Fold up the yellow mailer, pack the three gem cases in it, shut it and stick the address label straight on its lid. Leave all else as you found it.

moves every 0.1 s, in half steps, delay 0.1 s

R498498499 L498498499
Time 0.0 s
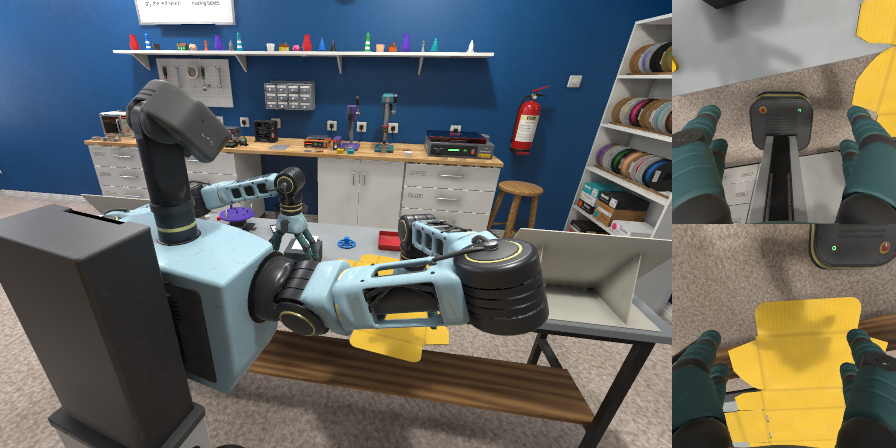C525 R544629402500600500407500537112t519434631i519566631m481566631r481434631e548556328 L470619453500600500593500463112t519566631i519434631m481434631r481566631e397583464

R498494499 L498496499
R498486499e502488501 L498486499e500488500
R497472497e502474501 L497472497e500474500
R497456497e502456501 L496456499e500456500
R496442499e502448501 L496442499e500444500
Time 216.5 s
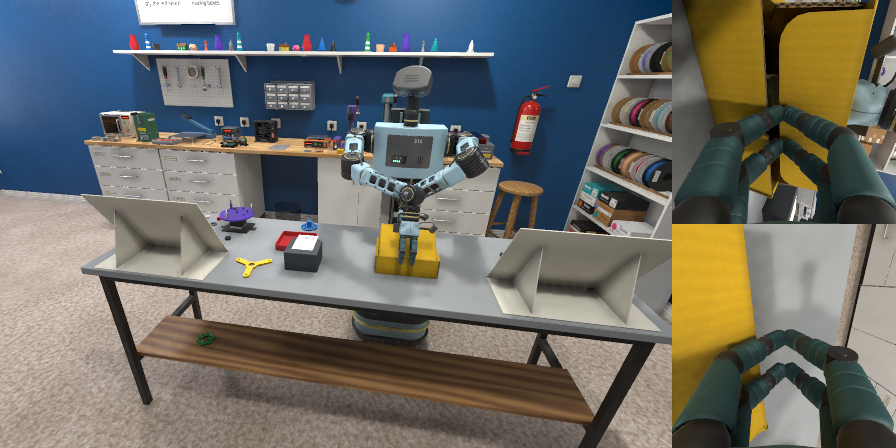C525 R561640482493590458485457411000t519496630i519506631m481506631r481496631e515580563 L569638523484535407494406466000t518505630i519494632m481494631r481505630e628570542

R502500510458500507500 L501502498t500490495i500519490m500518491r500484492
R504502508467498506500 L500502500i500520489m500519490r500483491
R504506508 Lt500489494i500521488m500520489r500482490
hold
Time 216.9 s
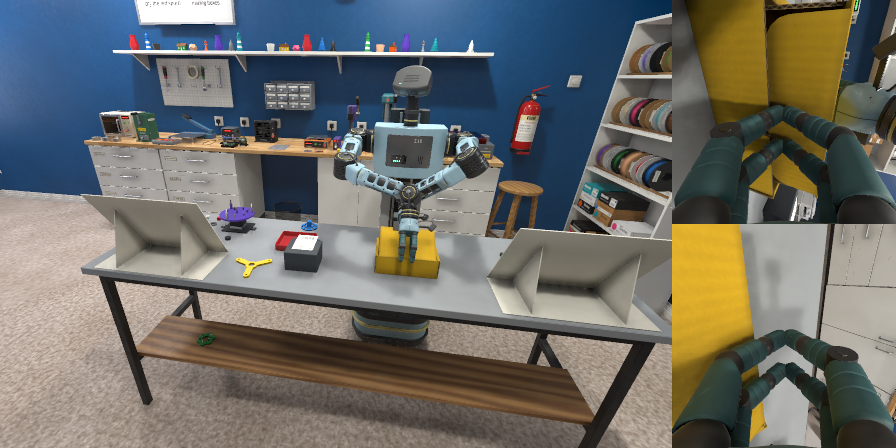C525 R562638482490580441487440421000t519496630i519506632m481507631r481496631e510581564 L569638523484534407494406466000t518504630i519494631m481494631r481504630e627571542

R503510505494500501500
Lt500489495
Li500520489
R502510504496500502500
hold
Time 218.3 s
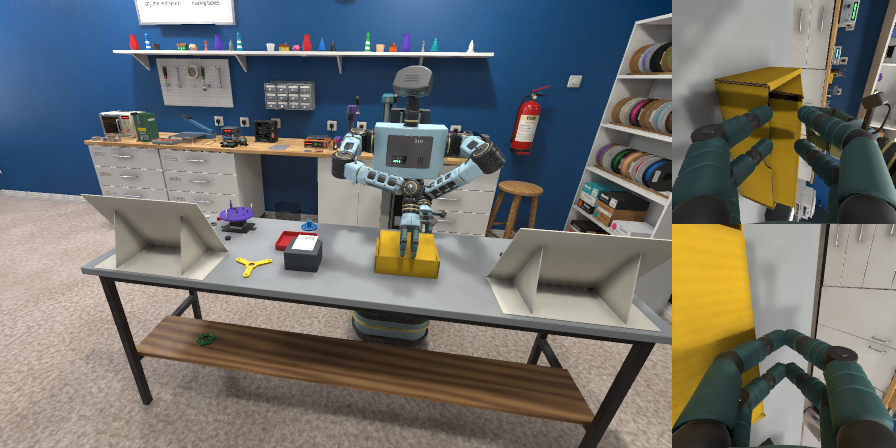C525 R563631486491583445486444418000t519496631i519506632m481507631r481496631e507577564 L592634524484535408494406466027t518522631i519479631m481478631r481521631e649562541

R517460601520500498500 L620462463m500499500e688484551
R517464603520500498500 L587472472e640496549
R517472601520500498500t500509495i500483491m500484492r500514492 L547484486
R512496581t500502499i500493497m500494498r500504498
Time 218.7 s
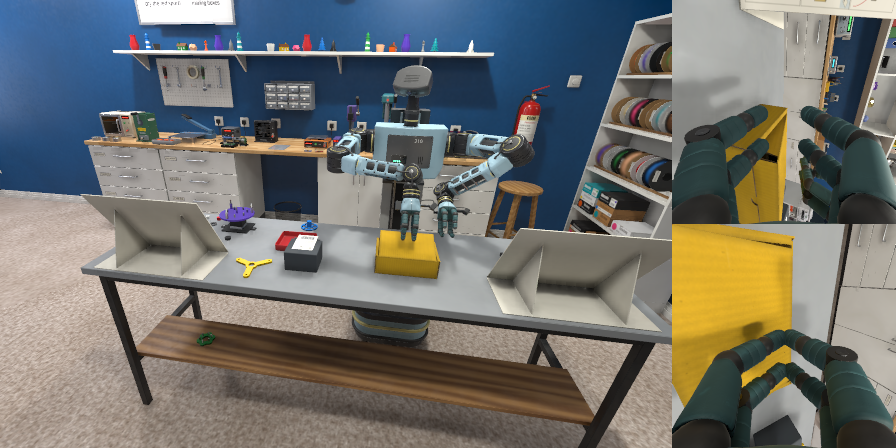C525 R566625503493588454486453413000t519496631i519506632m481507631r481496631e502574565 L611628518484535408495406465029t518523631i519478631m481477631r481523631e674560548

R505524555t500501499i500495497m500496498r500502498
R502542532
R502546522m500496498
R503542518i500495498
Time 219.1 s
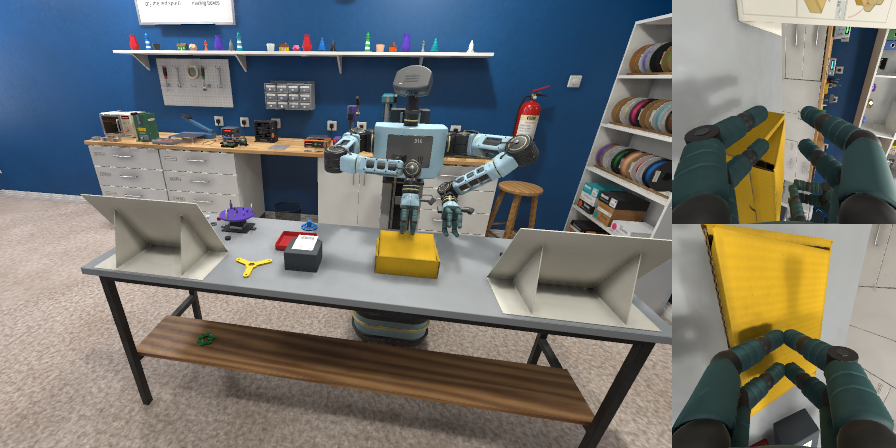C525 R567628512493590458486457411000t519494631i519506631m481507631r481494631e501577566 L611628518484535408494406466029t518523631i519478631m481477631r481523631e674560548

R502540514t500502499
R500538513t500504498i500492497m500493497r500507497
R500534510t500509496i500484492m500486493r500514493
R499528507t500512494i500480489m500481490r500519490
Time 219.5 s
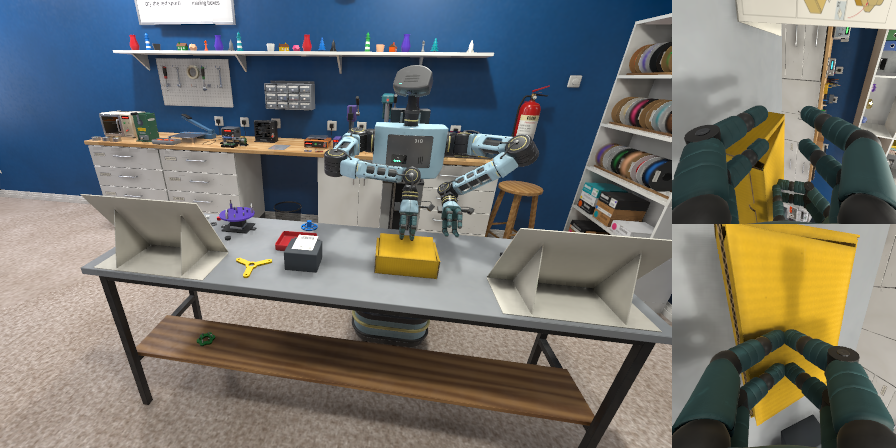C525 R568635514493590458486457411000t519495630i519506631m481507631r481495630e501580566 L611628518484535407495406466029t518523631i519478631m481477631r481523631e674560548

R499522504i500480489
hold
R499502502t500511495m500481490
R499478502
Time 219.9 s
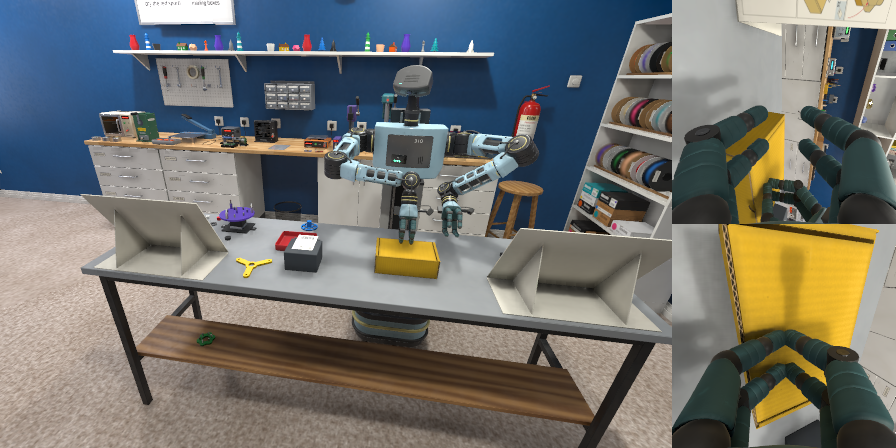C525 R568638514493591458486458411000t519496630i519506631m481507631r481496630e501581567 L611628518484535407495406466029t518523631i519478631m481477631r481523631e674560548

R499452502t500512495i500479489m500480490e498476496
R499432502r500518490e497464495
R500428503
R500446503
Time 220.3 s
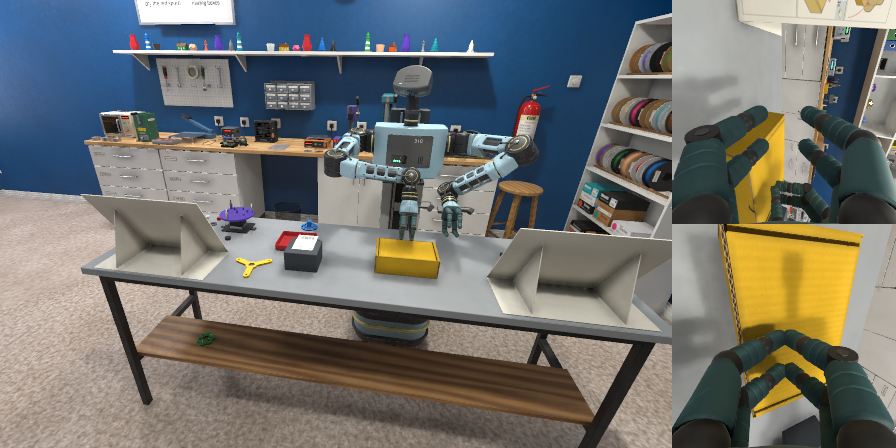C525 R568631514493590458486457411000t519496631i519506631m481506631r481496630e501577566 L611628518484535407495406466029t518523631i519478631m481477631r481523631e674560548

Rt500512494
R499490502
hold
Rt500506497i500488494m500490495r500510495
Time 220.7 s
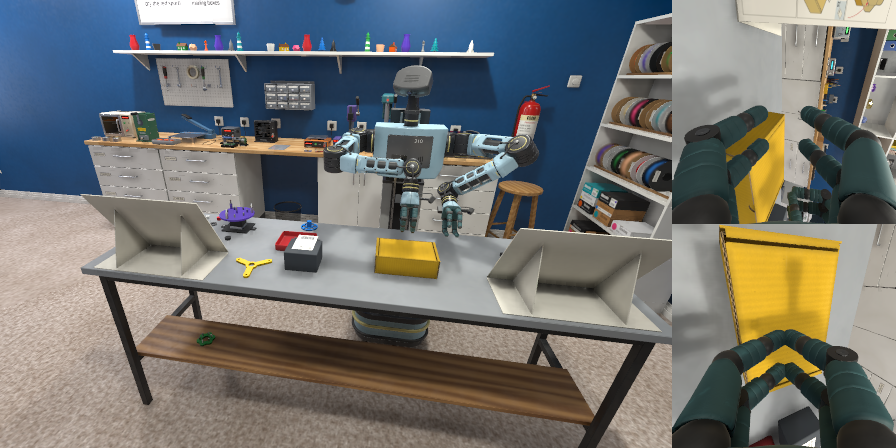C525 R568626514493591458486458411000t519496631i519506631m481506631r481496630e501575566 L611628518484535407495406466029t518523631i519478631m481477631r481523631e674560548

Rt500502499i500494497m500496498r500503498
Rt500501499i500495497m500497498
Rr500503498
R500498500
R501498498i500495498
Rt500502499
hold
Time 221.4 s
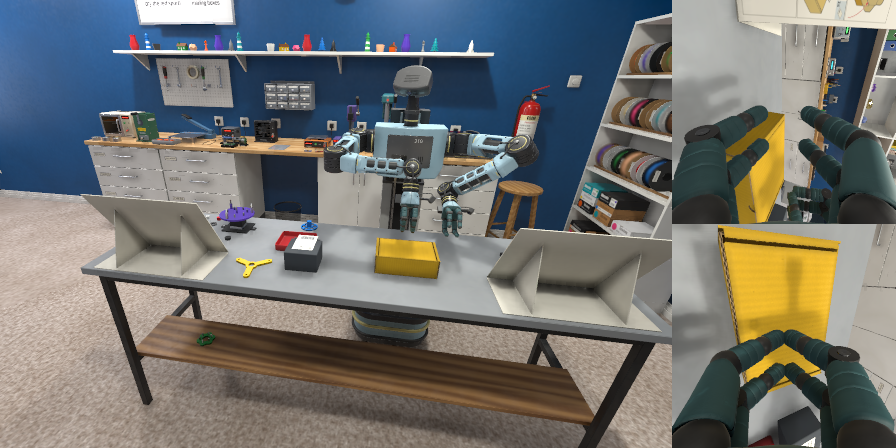C525 R568626514493591458486458411000t519494631i519507631m481507631r481494630e501575566 L611628518484535407495406466029t518523631i519478631m481477631r481523631e674560548

hold
R445498517505482504500i500496498 L501498493517476514500t500506500i500493500m500494500r500506500e520534511
R391496530511462506500t500497500i500501499m500502500r500498500 L501498483534450528500t500518500i500481500m500482500r500518500e528552513
R344494541514446508500t500487501i500512500m500511501r500488501 L503498474548430539500t500519500i500481500m500482500r500519500
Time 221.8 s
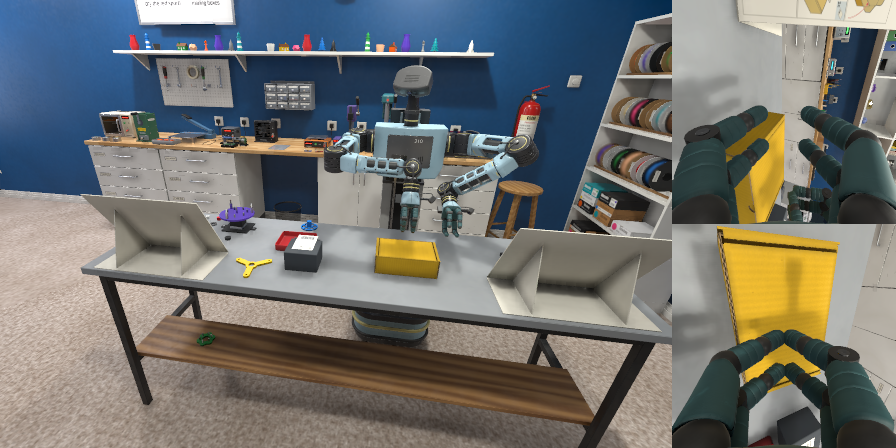C525 R565626515494591459490458410000t519494631i519507631m481507631r481494630e494574569 L611628517488538408500408462034t518525631i519475631m481475631r481525631e677564549

R328492544515440510500t500482500i500518500m500517500r500482500 L503498471552424544500
R326494545517438511500t500484500m500516500r500483500 L503496471552424544500t500506500
R327496546517438514500t500491500m500510500r500489500 L508496471553424545500
R330498546517438514500t500497500i500504500r500495500 L515496468553424545500r500501500
